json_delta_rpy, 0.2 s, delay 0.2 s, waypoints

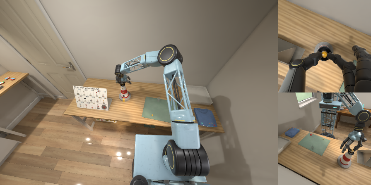R 792 432 303, 38 10 -92, 27 -96 0, 13, tips 0 -20 175, 30 95 176, 0 17 177, -30 95 176. Camera 16 206 1085, 63 2 -78, 3 -100 0

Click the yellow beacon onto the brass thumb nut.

{"arm": {"position": {"x": -0.1, "y": 0.3, "z": 2.9}, "rotation": {"roll": 0.4, "pitch": -0.2, "yaw": -0.5}, "grip": 0.12, "thumb": {"thumb_x": 0.0, "thumb_y": -3.4, "thumb_z": 0.3}, "index": {"index_x": 0.0, "index_y": 0.5, "index_z": -0.3}, "middle": {"middle_x": 0.0, "middle_y": 2.7, "middle_z": 0.2}, "ring": {"ring_x": 0.0, "ring_y": -0.4, "ring_z": 0.2}}}
